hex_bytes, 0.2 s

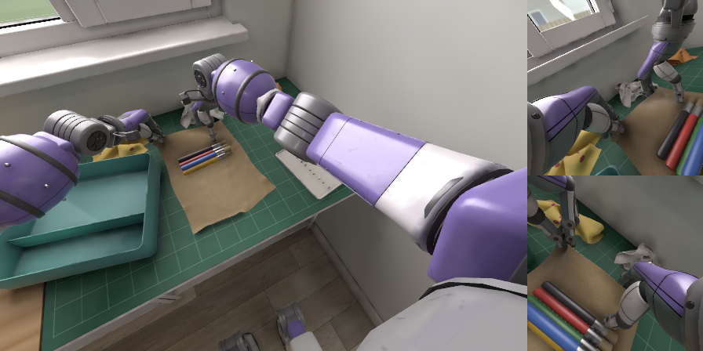R -179 471 476, 9 96 -27, -63 26 73, 40, tips 15 19 125, 21 74 125, 4 74 125, -13 76 122. L -309 431 419, 15 96 22, 9 21 -97, 0, tips 20 -42 126, 22 -54 127, 6 -41 122, -13 -47 122. Base. Head -23 56. Camera 500, 0 83 55, 100 0 0

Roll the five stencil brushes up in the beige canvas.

76B7FE7F08047F87EE95C800800800800800800800800800800800800800800800800800800FFF800800800800800800800800800800800800800800800800800
